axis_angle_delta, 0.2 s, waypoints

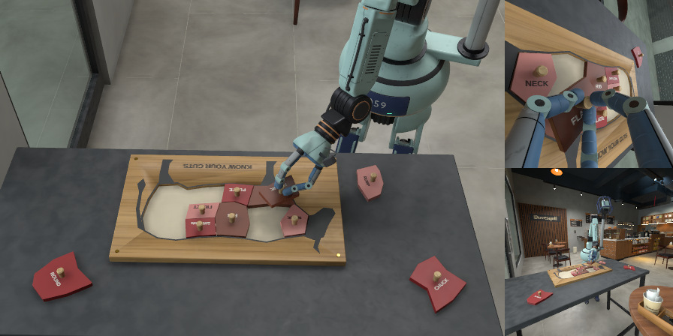R 563 -163 92, 70 -43 -57, -22 -89 40, 11, tips 0 -16 147, 9 5 144, -13 8 147. Base. Camera 1480 77 1194, -64 -22 -74, -33 95 0

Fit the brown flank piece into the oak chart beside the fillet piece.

position: 0.7 -5.1 -0.1; rotation: -0.07 -0.02 -1.00 7.0; gripper: 0.0; thumb: 0.0 0.8 -0.3; index: -0.2 -0.1 -0.1; middle: 0.7 -0.9 -0.5
base: 0.0 0.0 0.0
